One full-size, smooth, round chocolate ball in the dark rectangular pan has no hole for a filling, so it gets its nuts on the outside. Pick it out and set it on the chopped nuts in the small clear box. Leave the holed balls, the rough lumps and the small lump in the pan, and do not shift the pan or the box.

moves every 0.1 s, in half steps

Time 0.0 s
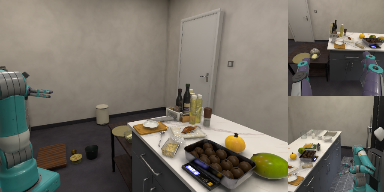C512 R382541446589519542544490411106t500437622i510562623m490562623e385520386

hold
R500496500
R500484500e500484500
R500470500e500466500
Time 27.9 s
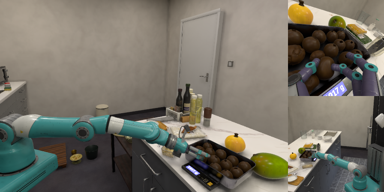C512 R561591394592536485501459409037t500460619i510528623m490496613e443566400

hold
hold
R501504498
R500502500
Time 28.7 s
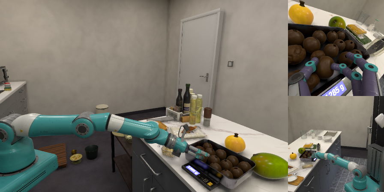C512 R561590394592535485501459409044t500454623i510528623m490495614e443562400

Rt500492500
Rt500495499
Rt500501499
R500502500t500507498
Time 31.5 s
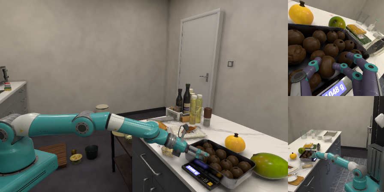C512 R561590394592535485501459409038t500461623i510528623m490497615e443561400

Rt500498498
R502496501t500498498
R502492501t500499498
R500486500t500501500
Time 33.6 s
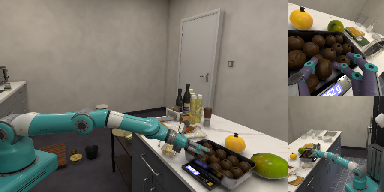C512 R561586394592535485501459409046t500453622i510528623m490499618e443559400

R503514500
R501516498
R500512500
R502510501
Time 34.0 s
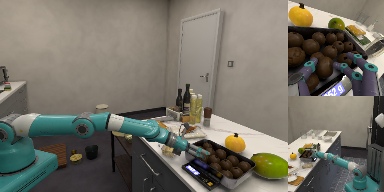C512 R561589394592535485501459409046t500453622i510528623m490499618e443562400

R502508501
R500506500
R500504500
hold
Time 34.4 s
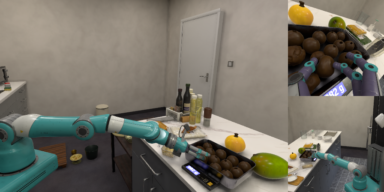C512 R561590394592535485501459409046t500453622i510528623m490499618e443565400

hold
hold
hold
R501502498
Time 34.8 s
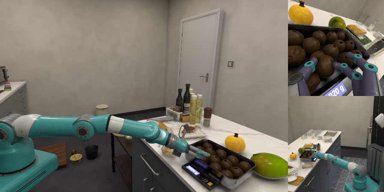C512 R561590394592535485501459409046t500453622i510528623m490499618e443565400

hold
hold
hold
Rt500510500m500495495
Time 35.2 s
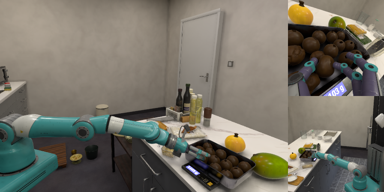C512 R561591394592535485501459409046t500453622i510528623m490499618e443565400

hold
hold
Rt500504500
hold
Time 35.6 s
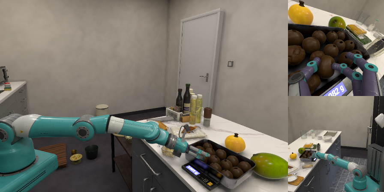C512 R561591394592535485501459409039t500460622i510528623m490497615e443565400

hold
hold
hold
hold
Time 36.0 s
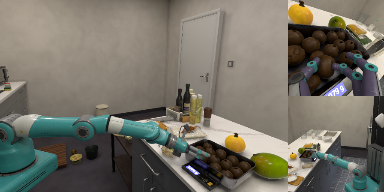C512 R561591394592535485501459409038t500460622i510528623m490497615e443565400

R500496500
R500490500
R500484500
R500480500
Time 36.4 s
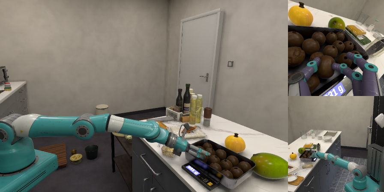C512 R561589394592535485501459409038t500460622i510528623m490497615e443564400

R499478502
R499480502
R500488500
R500494500
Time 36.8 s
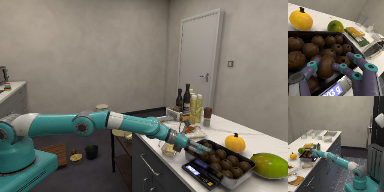C512 R561585394592535485501459409038t500460622i510528623m490497615e443561400

hold
hold
R500486500
R500474500501500498500
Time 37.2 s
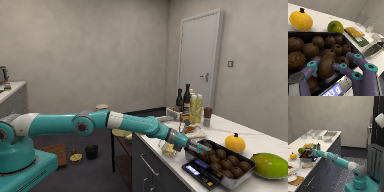C512 R561584394592535485501459409038t500460622i510528623m490497615e443560400

R496464502
R491458508500502503500
R479466524502504507500
R463478537504506508500
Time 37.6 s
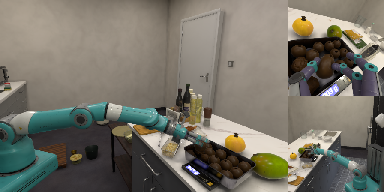C512 R559576397592537484500460408038t500460622i510528623m490497615e442550402

R452488546502508507500
R448498551502508507500
R448502554504508508500
R448504554504506508500
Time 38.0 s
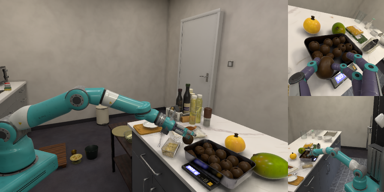C512 R549575407589542480497462408038t500460622i510528623m490497615e435535408

R448510551504506508500
R451516548502506507500
R461526541501506506500
R468532531501504506500
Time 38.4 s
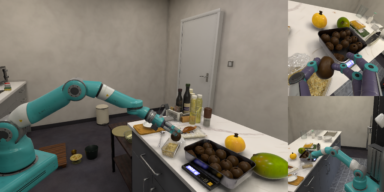C512 R538578418586546477495463407038t500460622i510528623m490497615e431529414

R477530523502502504500
R485524516500502503500
R491514508500502503500
hold
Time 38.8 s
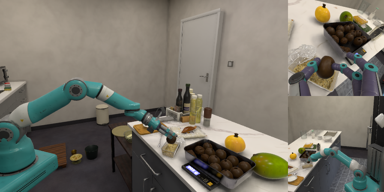C512 R535584422584548476494464407038t500460622i510528623m490497615e430529417

hold
R500500500
R500502500502500501500
R504514498505502509500
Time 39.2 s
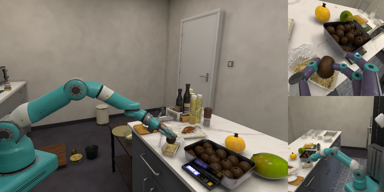C512 R535584422584549476494464407038t500460622i510528623m490497615e430529417

R505528496510504520500
R507534498512504524500
R506534499512502524500
R503530500508500516500
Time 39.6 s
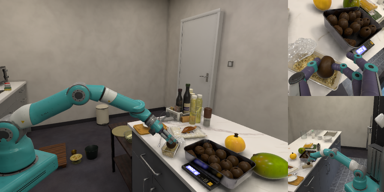C512 R536591421574563478497471404038t500460622i510528623m490497615e434535416

R500526500
R500522500
R500516500
R500508500
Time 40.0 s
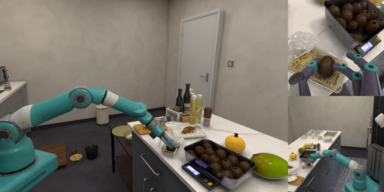C512 R536596421573566479498472404038t500460622i510528623m490497615e435537416

hold
hold
hold
hold
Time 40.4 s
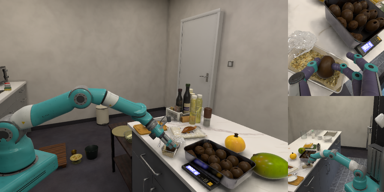C512 R536596421573566479498472404038t500460622i510528623m490497614e435537416

Rt500494500m500506506
Rt500489500m500507506
Rt500489500m500507506
Rt500492500m500505503
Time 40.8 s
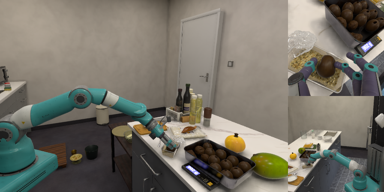C512 R536596421573566479498472404050t500451622i510528623m490503620e435537416

hold
Rm500501501
hold
hold
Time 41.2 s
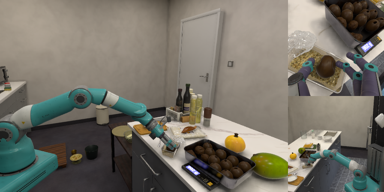C512 R536596421573566479498472404055t500447622i510528623m490505622e435537416

hold
hold
hold
R500486500
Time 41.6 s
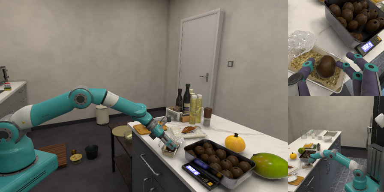C512 R536596421573566479498472404055t500447622i510528623m490505622e435537416

R500470500
R498456499
R496446499
R484434498500500503500
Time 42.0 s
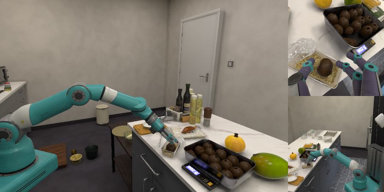C512 R535587421573565479498472404055t500447622i510528623m490505622e433533415

R471428495499500507500
R456432494499500512500
R449440494498500516500
R452450493498500516500
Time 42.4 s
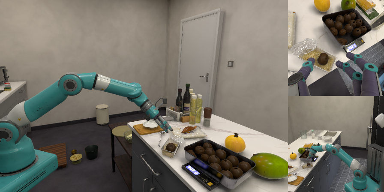C512 R527573420568571479500471404055t500447622i510528623m490505622e426522414

R458458495497500513500
R465468496499502512500
R475476496498502509500
R487488497499500504500
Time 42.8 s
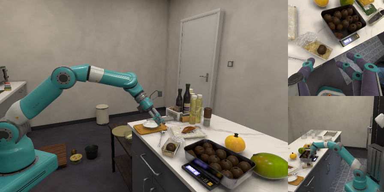C512 R519565419562575478502470405055t500447622i510528623m490505622e421516413

hold
R500500500
hold
hold
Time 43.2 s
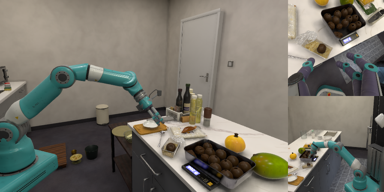C512 R518565419561576478503470405055t500447622i510528623m490505622e421515412

hold
hold
hold
hold
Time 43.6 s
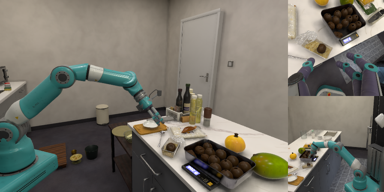C512 R518565419561576478503470405055t500447622i510528623m490505622e421515412

done
